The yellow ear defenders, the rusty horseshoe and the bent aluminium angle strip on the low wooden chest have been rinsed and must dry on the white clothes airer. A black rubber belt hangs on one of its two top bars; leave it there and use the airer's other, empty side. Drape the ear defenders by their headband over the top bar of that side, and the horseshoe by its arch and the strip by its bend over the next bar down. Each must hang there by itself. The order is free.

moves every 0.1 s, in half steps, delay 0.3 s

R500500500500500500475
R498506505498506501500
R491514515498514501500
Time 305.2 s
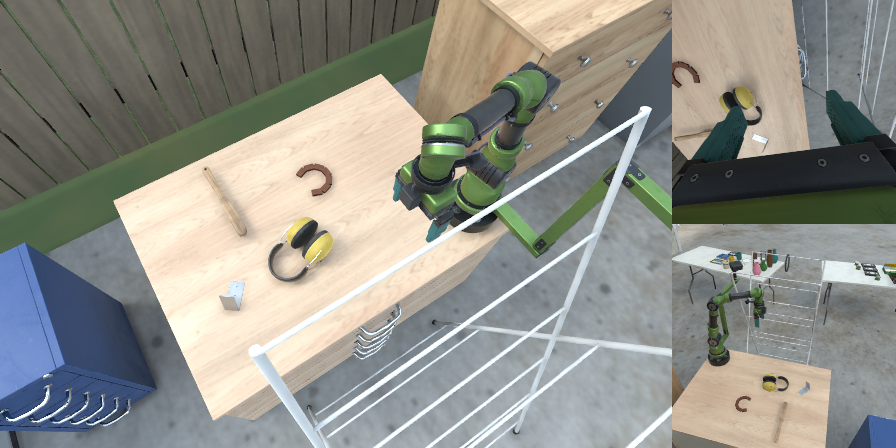C563 R538676347500600500554500416094e591643399

R482528529494530502500
R473544544493546503500
R468556557491560504500
R463564566487568506500
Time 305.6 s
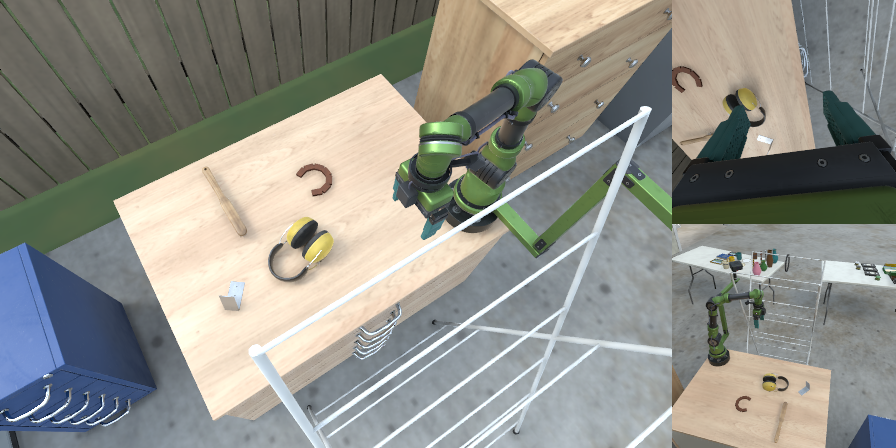C563 R536680350499600498544499410073e593643401

R460568570485572505500
R459568572486574502500
R459568572485574500500
R459568570482572499500
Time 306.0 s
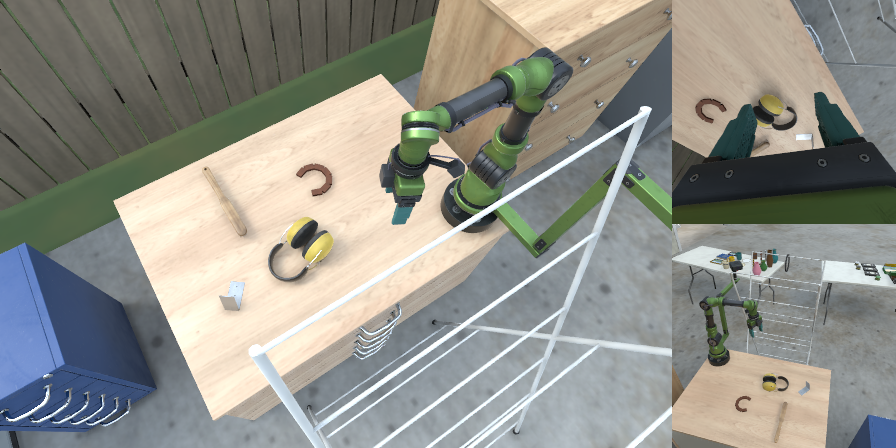C563 R529691362494599492504492400069e598642407

R459568570480572498500
R459566572479572496500
R459566572480570494500
R459566572480570494500
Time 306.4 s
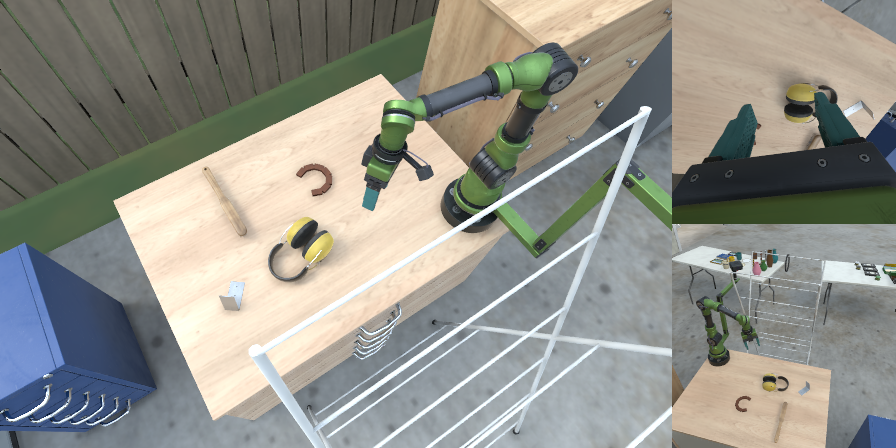C563 R519708380487598483445478419069e601642410

R461566571477570492500
R461566571476568491500
R461566571476568489500
R459566572474568490500
